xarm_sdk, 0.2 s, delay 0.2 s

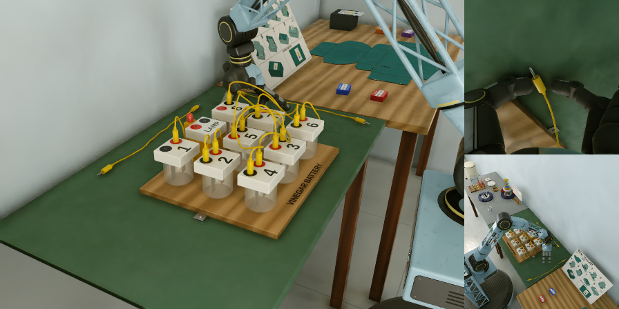R 679 -269 5, -7 -9 -99, -62 -77 11, 25, tips 0 -24 157, 30 125 157, 0 23 160, -30 125 157. Base. Camera 215 894 598, 35 -80 -50, -92 -40 0
arm.set_servo_cartesian([679.2, -268.8, 5.5, 173.7, 0.0, -38.8])
arm.set_gripper_position(137)
arm.move_thumb(0.0, -24.4, 157.1)
arm.move_index(30.3, 124.8, 156.8)
arm.move_middle(0.0, 23.4, 160.0)
arm.move_ring(-30.3, 124.6, 156.9)
base.move(0.0, 0.0, 0.0)

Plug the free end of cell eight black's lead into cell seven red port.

arm.set_servo_cartesian([679.2, -267.4, 3.8, 173.1, 0.0, -38.6])
arm.set_gripper_position(71)
arm.move_thumb(0.0, -19.1, 158.2)
arm.move_index(30.3, 124.6, 157.5)
arm.move_middle(0.0, 15.5, 160.0)
arm.move_ring(-30.3, 124.0, 157.4)
